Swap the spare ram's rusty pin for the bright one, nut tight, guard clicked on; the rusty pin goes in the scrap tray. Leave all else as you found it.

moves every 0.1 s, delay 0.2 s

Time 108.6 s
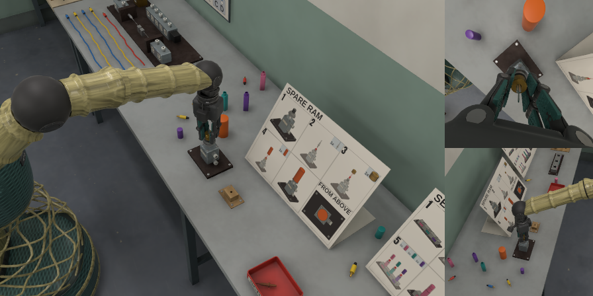C548 R487755492500600500591500459024e406654414

hold
hold
hold
hold
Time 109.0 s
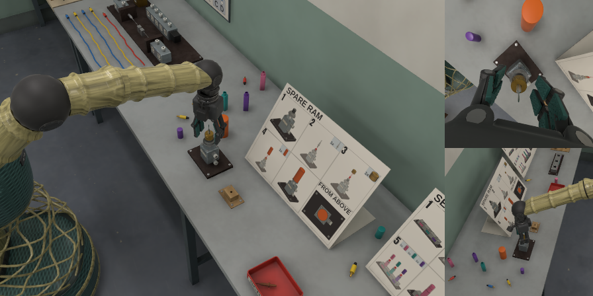C548 R487754492500600500590500457060e406654414

hold
hold
R500496501
R500487500
R500476500500498500500
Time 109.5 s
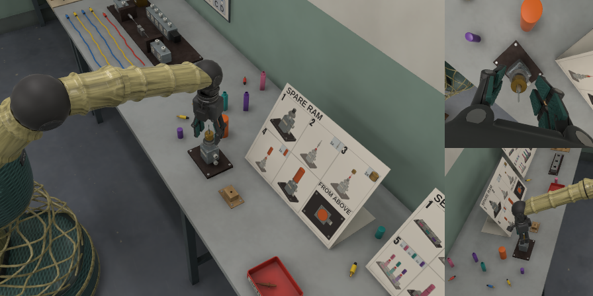C548 R487754492500600500590500456060e406654414

R499466500500496500500
R500462502500494500500
R502467507500493500500
R505476515500493500500
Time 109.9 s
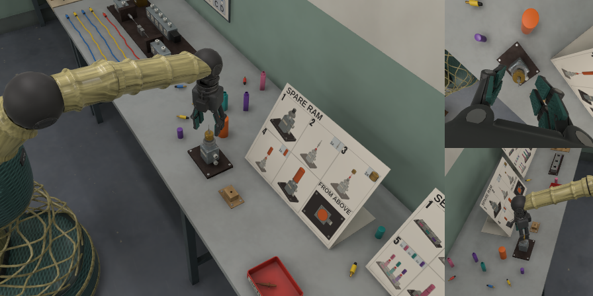C548 R487740492500600500592500461060e403651413

R511488530500491500500
R515498543500489500500
R516512548500487500500
R515523544500487500500
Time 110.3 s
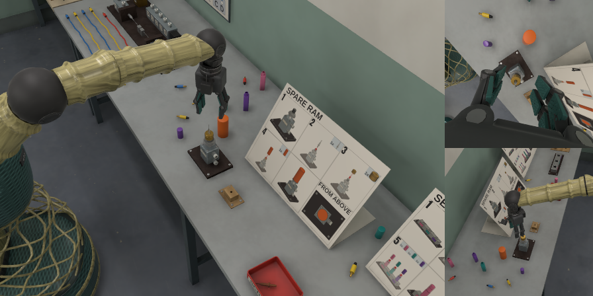C548 R490733502500600500596500472060e404652418

R513534537500487499500
R510542529500488499500
R506543518500491499500
R503538509501494499500
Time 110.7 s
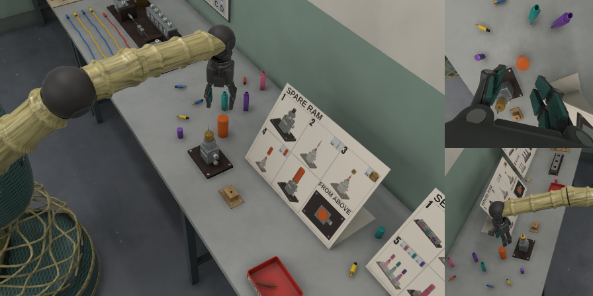C548 R497747521500600499600500493060e415666436

R501528504501496500500
R500519501
R500509500
R499503499500500499500
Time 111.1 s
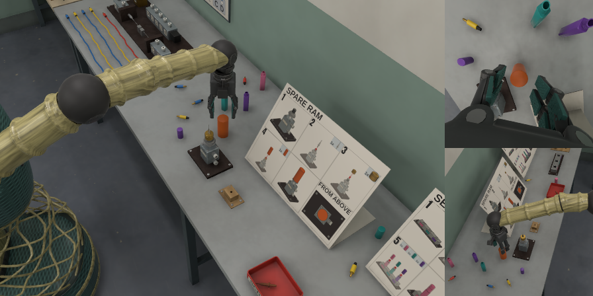C548 R498760523499600500600501500060e419672437

hold
hold
hold
hold
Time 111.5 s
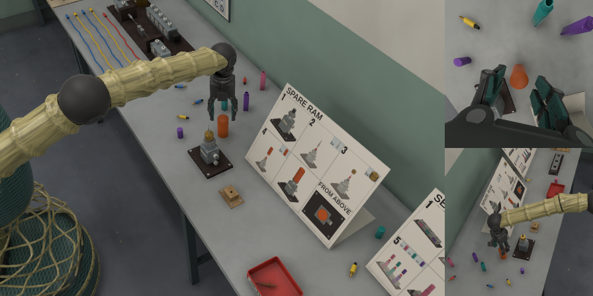C548 R497761523500600500600500500060e419672437

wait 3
R500507499
R501515498
R501520499
R500520500
R499515500
